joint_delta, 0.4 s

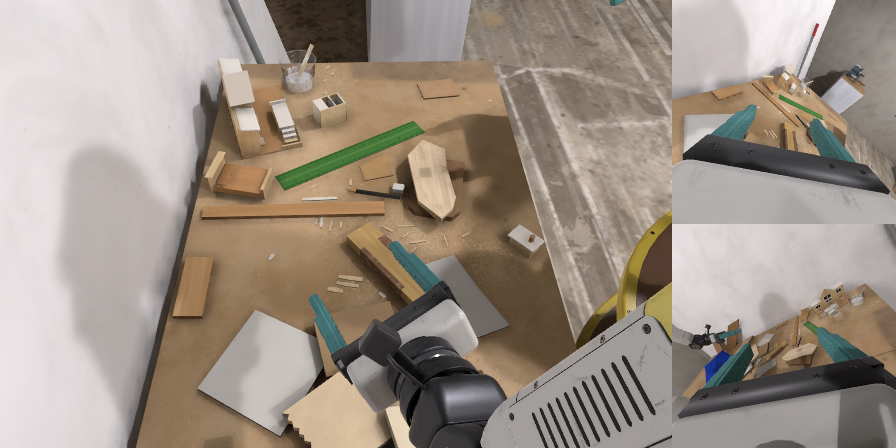R joints 36 29 -1 112 67 82 57, 559 -217 287, 38 89 -23, 82 -44 -37, 110. L joints 70 21 6 132 82 62 40, 466 397 224, 85 -36 -38, -26 -92 29, 93. Camera 239 635 714, 48 -43 -77, -70 -72 -3

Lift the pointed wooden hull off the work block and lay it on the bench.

R500500500500500501500500 L378484543542544324456500
